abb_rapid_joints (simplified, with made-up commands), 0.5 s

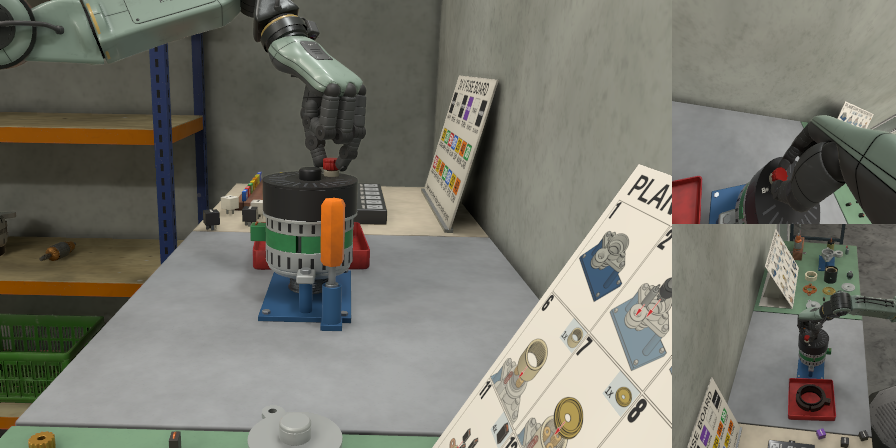R joints 7 18 90 -31 -88 57, 640 -169 196, 1 1 -100, 37 -93 0, 7, tips 19 38 148, 21 75 149, 8 53 80, -13 50 72. Torso joints 817. Base. Camera 237 -950 323, 45 86 -25, 89 -46 2
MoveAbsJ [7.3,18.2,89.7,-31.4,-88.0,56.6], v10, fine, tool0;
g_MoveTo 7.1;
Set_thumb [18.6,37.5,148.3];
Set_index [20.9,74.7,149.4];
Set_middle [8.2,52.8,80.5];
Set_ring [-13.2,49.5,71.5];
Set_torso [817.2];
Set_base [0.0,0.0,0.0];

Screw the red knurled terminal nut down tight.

MoveAbsJ [4.7,31.4,68.4,-37.3,-107.2,96.3], v200, fine, tool0;
g_MoveTo 0.0;
Set_thumb [19.4,40.5,147.3];
Set_index [21.4,71.1,148.4];
Set_middle [8.3,53.5,78.3];
Set_ring [-13.2,50.3,69.6];
Set_base [0.1,0.0,0.0];
